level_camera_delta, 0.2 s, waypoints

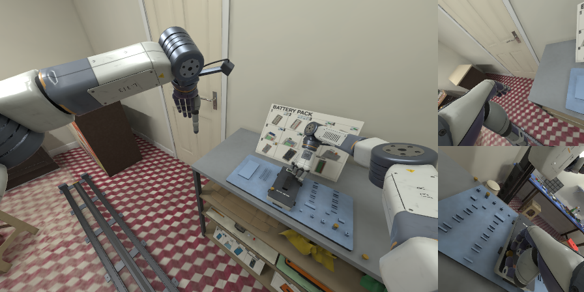R 380 517 468, 0 100 0, -59 0 -81, 8, tips 18 30 106, 18 63 108, 6 43 74, -10 41 66, -22 39 60. L -83 218 446, 0 100 0, 23 0 -97, 96, tips 15 12 123, 21 -106 124, 4 -106 125, -13 -107 122, -28 -104 102. Base. Camera 559, 0 58 81, 100 0 0

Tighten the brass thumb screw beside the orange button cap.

R500501499500500500501t500500500i500501500m500500499r500500500l500500500 L500500500
